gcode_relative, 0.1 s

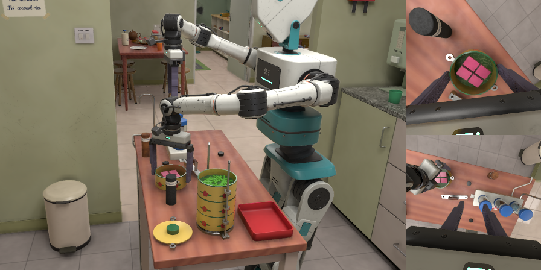R 500 -78 296, 0 0 -100, 0 -100 0, 50. L 545 112 41, 0 0 -100, 78 -62 0, 128. Base. Camera 800 1360 682, -27 -90 -36, -96 27 3

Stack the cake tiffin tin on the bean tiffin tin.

T2 G91 G1 X-0.3 Y-0.2 Z-0.3 A0.0 B0.0 C0.0 S109.0
